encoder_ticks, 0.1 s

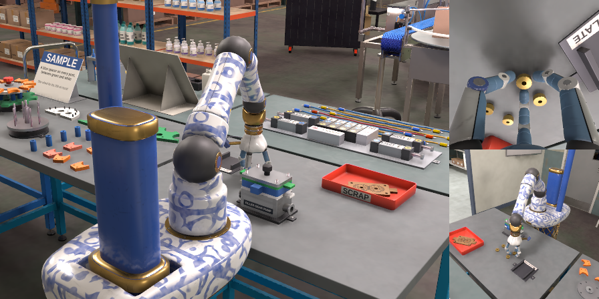R joints -20 50 2 85 -2 45 4, 560 195 17, 0 1 -100, 95 31 0, 34, tips 0 -25 147, 22 12 146, -21 12 147. Torso joints 579. Base. Camera -877 -813 784, 73 57 -36, 62 -79 1
1822,2611,2071,3017,2027,2562,2096,34,0,-25,147,22,12,146,-21,12,147,579,0,0,2048

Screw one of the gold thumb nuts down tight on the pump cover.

1822,2611,2071,3018,2027,2560,2095,33,0,-24,147,21,12,147,-20,12,147,579,0,0,2048
